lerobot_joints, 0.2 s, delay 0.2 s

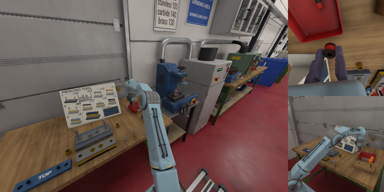R joints 26 49 20 56 -43 92 -130, 683 -188 99, 1 0 -100, -100 -8 -1, 24. Torso joints 450. Base. Camera 16 134 585, 73 -49 -48, -56 -83 0
{"j1.pos": 25.5, "j2.pos": 48.6, "j3.pos": 20.3, "j4.pos": 55.8, "j5.pos": -43.2, "j6.pos": 92.3, "j7.pos": -130.3, "grip.pos": 33, "t1.pos": 449.5, "forward.pos": 0.0, "left.pos": 0.0, "turn_left.pos": 0.0}

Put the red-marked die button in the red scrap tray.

{"j1.pos": 26.8, "j2.pos": 53.3, "j3.pos": 19.6, "j4.pos": 49.7, "j5.pos": -44.2, "j6.pos": 93.9, "j7.pos": -135.3, "grip.pos": 0, "t1.pos": 449.6, "forward.pos": 0.0, "left.pos": 0.0, "turn_left.pos": 0.0}
